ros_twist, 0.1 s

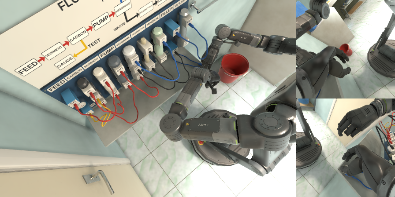R 411 -56 49, -1 0 -100, -30 95 0, 21, tips 15 29 124, 24 64 125, 7 65 125, -10 40 66, -21 39 59. L 309 45 61, 0 1 -100, 21 98 1, 21, tips 15 -29 124, 24 -65 125, 6 -65 125, -10 -40 66, -21 -39 60. Base. Camera 151 533 972, 35 -15 -92, -63 -77 -11

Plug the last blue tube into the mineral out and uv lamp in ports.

right_twist: {linear: {x: 0.174, y: 0.001, z: -0.011}, angular: {x: 0.00, y: 0.00, z: 0.00}}
right_gripper: {position: 0.021}
right_thumb: {thumb_x: 0.000, thumb_y: 0.000, thumb_z: 0.000}
right_index: {index_x: 0.000, index_y: 0.000, index_z: 0.000}
right_middle: {middle_x: 0.000, middle_y: 0.000, middle_z: 0.000}
right_ring: {ring_x: 0.000, ring_y: 0.000, ring_z: 0.000}
right_little: {little_x: 0.000, little_y: 0.000, little_z: 0.000}
left_twist: {linear: {x: 0.000, y: 0.000, z: 0.000}, angular: {x: 0.00, y: 0.00, z: 0.00}}
left_gripper: {position: 0.021}
left_thumb: {thumb_x: 0.000, thumb_y: 0.000, thumb_z: 0.000}
left_index: {index_x: 0.000, index_y: 0.000, index_z: 0.000}
left_middle: {middle_x: 0.000, middle_y: 0.000, middle_z: 0.000}
left_ring: {ring_x: 0.000, ring_y: 0.000, ring_z: 0.000}
left_little: {little_x: 0.000, little_y: 0.000, little_z: 0.000}
cmd_vel: {linear: {x: 0.000, y: 0.000}, angular: {z: 0.00}}
